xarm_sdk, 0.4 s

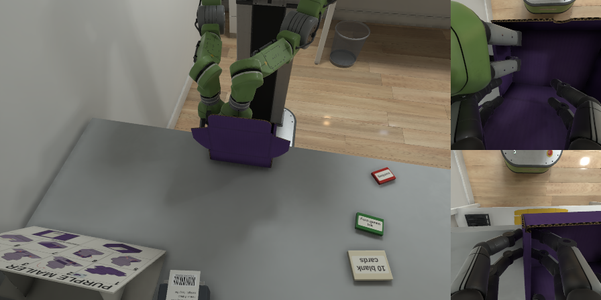R 501 -103 834, 7 9 -99, -2 100 9, 3, tips 19 -10 143, 18 9 142, -18 9 142, -18 -10 143. L 561 -43 890, 10 -18 -98, -1 98 -18, 79, tips 18 48 146, 18 -48 146, -18 -48 146, -18 48 147. Base. Camera 1117 86 1643, -55 -14 -82, -20 98 -3
right.set_servo_cartesian([501.0, -102.7, 833.9, 175.0, 4.1, -179.4])
right.set_gripper_position(22)
right.move_thumb(18.5, -10.2, 142.7)
right.move_index(18.4, 9.0, 142.0)
right.move_middle(-18.4, 8.8, 142.4)
right.move_ring(-18.4, -10.2, 142.9)
left.set_servo_cartesian([561.4, -43.1, 889.6, -169.7, 5.8, -178.4])
left.set_gripper_position(535)
left.move_thumb(18.1, 47.8, 146.4)
left.move_index(18.4, -47.6, 146.3)
left.move_middle(-18.4, -47.6, 146.4)
left.move_ring(-18.4, 47.9, 146.6)
base.move(0.0, 0.0, 0.0)

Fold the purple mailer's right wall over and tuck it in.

right.set_servo_cartesian([501.0, -102.7, 834.1, 174.9, 4.1, -179.4])
right.set_gripper_position(2)
right.move_thumb(18.5, 8.0, 132.5)
right.move_index(18.4, -16.4, 127.7)
right.move_middle(-18.4, -20.3, 125.0)
right.move_ring(-18.4, 19.1, 125.5)
left.set_servo_cartesian([563.2, -51.9, 882.7, -169.3, 6.2, -178.3])
left.set_gripper_position(537)
left.move_thumb(18.1, 47.2, 146.3)
left.move_middle(-18.4, -48.3, 146.5)
left.move_ring(-18.4, 48.3, 146.6)
